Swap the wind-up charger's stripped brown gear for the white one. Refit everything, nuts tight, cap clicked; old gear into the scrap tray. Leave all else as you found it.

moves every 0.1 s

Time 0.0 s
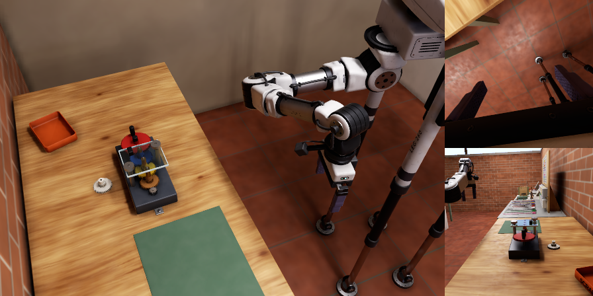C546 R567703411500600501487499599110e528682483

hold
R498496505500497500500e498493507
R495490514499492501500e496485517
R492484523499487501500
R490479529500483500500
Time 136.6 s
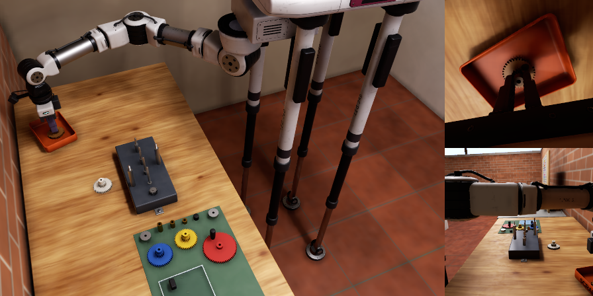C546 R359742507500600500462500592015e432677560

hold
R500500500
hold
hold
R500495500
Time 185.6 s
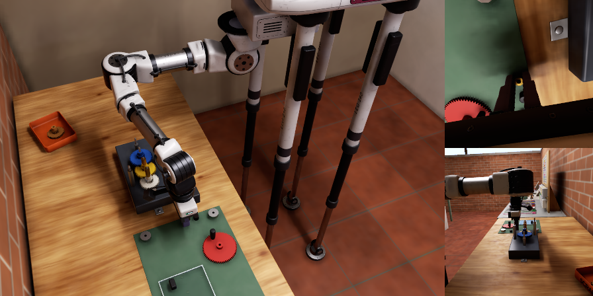C546 R475747417500600500462500592013e429673493

hold
hold
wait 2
R499485502e499488504
R496470505e498481509
R488461515e495478522
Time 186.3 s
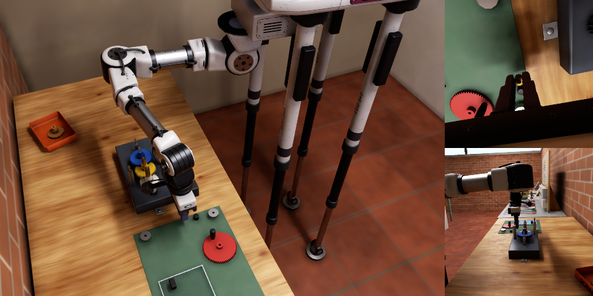C546 R474739419500600500462500592013e429669495

R481462525e493479534
R476464532e493481542
R474466535e495483545
R472469537e497484549
R472471538
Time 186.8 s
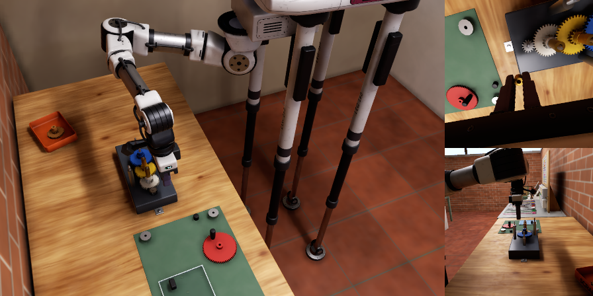C546 R461721436500600500462501592013e426659517

R471476540
R469482542
R467488543e508497553
R468493543
R471499538
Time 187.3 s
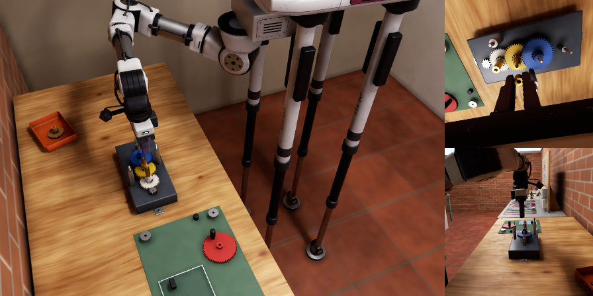C546 R445714458501600499462501592013e429657545

R477506531
R487512518
R495513507
R499509501
R499503499500500501500
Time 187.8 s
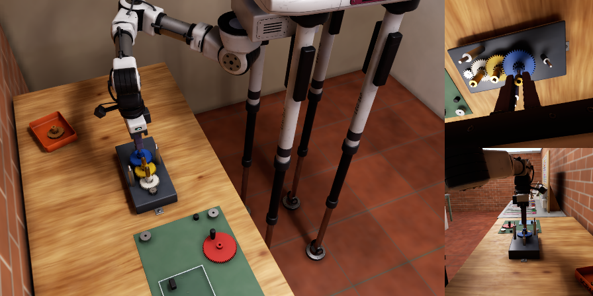C546 R440718465500600500462500592013e431662554

hold
hold
R501500500
R501501500
R500502500
R500504500
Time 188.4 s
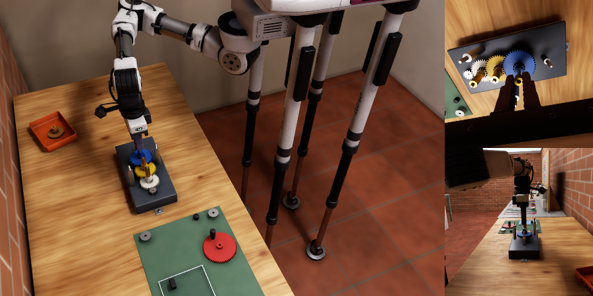C546 R440719464500600500462500592013e431662554

R500506500
R500506500e500500500
R500506500
R500506500
R500506500
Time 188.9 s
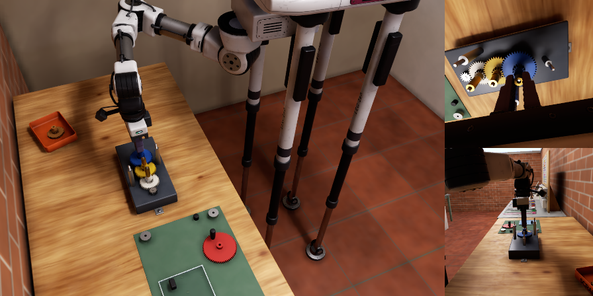C546 R440722465500600500462500592013e431663554

R500506500
R500506500
hold
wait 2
R500500500500500500512
hold
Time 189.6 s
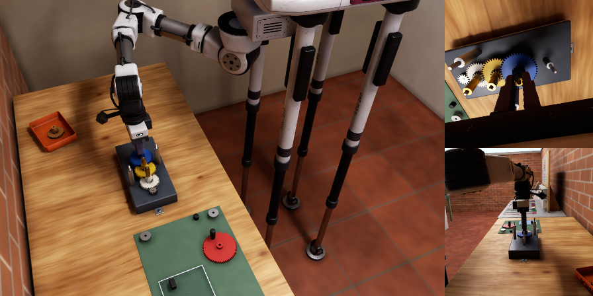C546 R440724465500600500462500592013e431664554

hold
hold
hold
hold
R500496500
R500487500
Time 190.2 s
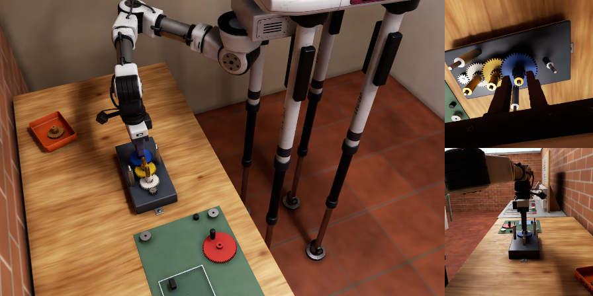C546 R440723465500600500462500592025e431664554

R504478496500502500503
R512472488500506500500e498482486
R521477476500509500500e495479472
R530491465500510500500e492483457
R536504459500511499500
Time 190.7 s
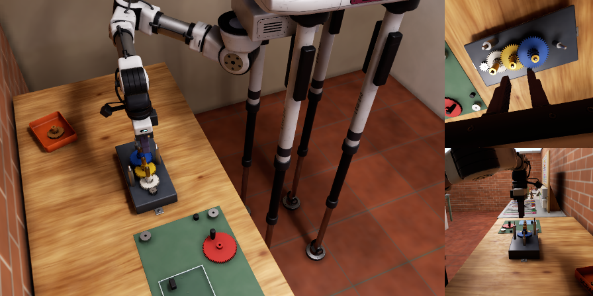C546 R448713455500600500472500596028e429656543

R537510458500512499500
R537512458500512500500
R537512459499511500500e500497443
R537512458499511500500e503498444
R537513458499511499500e506501445
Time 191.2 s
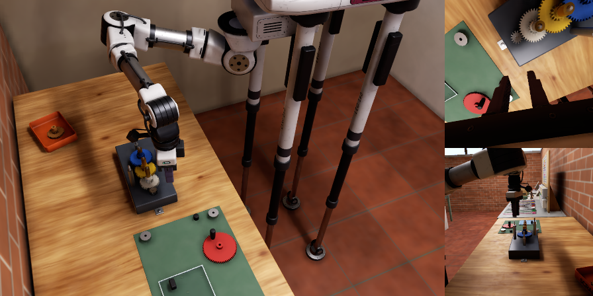C546 R467719433500600500493500600028e427654514

R537514459500511499500e510502444
R537513459500511500500
R537512458499511500500
R537513458499511500500
R536514459499511500500e523508450
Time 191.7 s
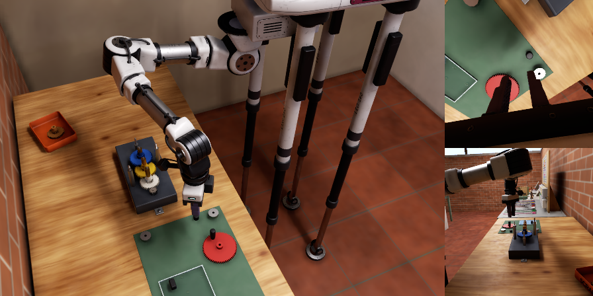C546 R486726412500600501513499599028e435657484

R536514460499511500500e526508452
R531516466499510500500e523510461
R521520477499508499500e516511474
R510518488500506499500
R503509495
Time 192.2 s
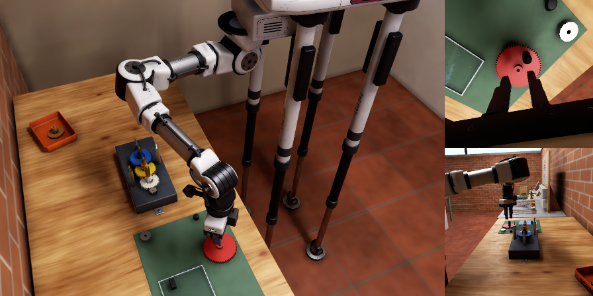C546 R500735397500600501529499596028e445661467

R500502499
hold
hold
R499512500
R499523500
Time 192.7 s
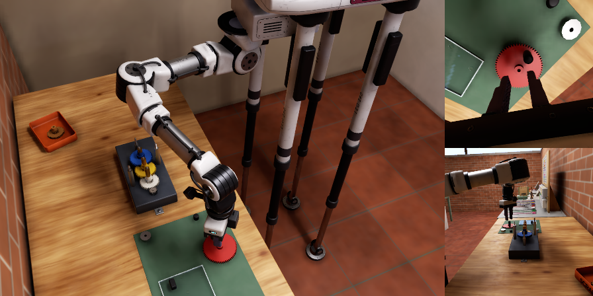C546 R500737397500600500530500595028e445663466

R500525500
R500518500
R501510501
hold
R500500500
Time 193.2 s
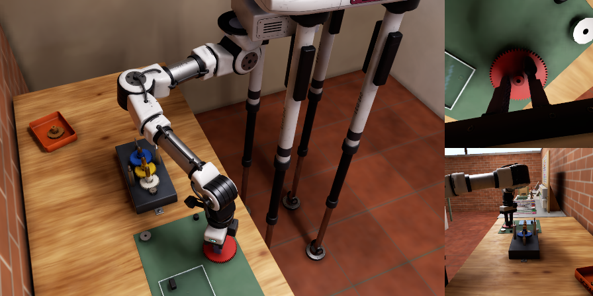C546 R500745397500600500530500595028e445668466

R499500500499500500472
hold
R500500500
hold
hold
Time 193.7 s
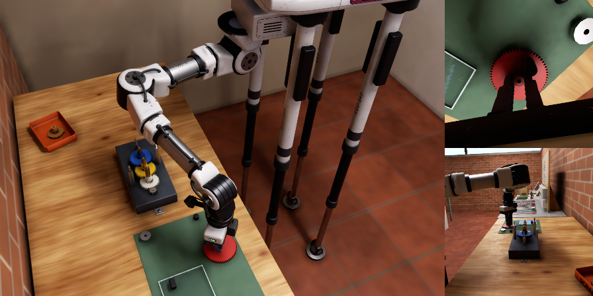C546 R500745397500600499530500595017e445668466

hold
hold
hold
R496486505e497488506
R490473513501501501500
R479468525500503501500
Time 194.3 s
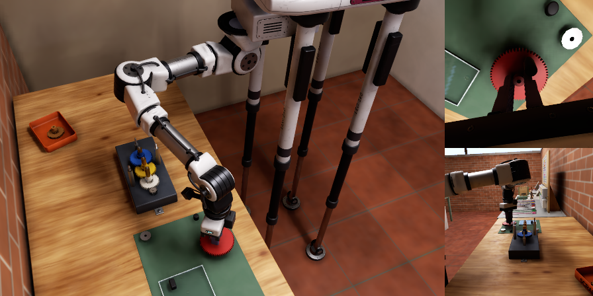C546 R497738400500600500531500595017e443663469

R471472535500503500500
R466475541500503500500e475481550
R466476542501503500500e479481551
R466476542501503500500e482483553
R465476542501503500500e485485555
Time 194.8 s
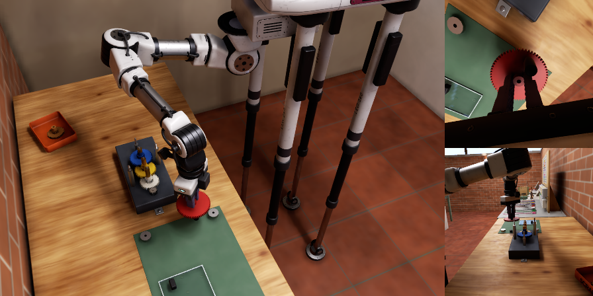C546 R482726419500600499535501594017e432654493

R465476543501503500500e489486557
R466477542501503500500e492488558
R466477542501503500500e496490559
R465477543501504500500e500492559
R464481543500503500500e503496560
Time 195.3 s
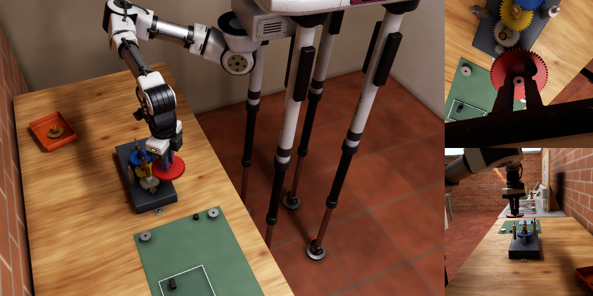C546 R462713443500600500542500591017e428648524

R464485544500503500500e506499559
R463491545501503500500e509503558
R463496546501503500500e512507556
R463501545501503500500e515507554
R464504544500504500500
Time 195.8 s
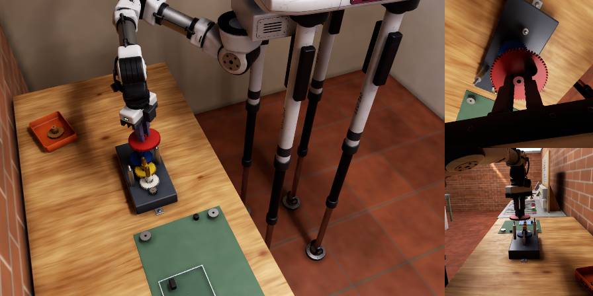C546 R443710467500600500546500589017e434650554

R469512538
R476519529500503501500
R486521516
R494518506
R499510501
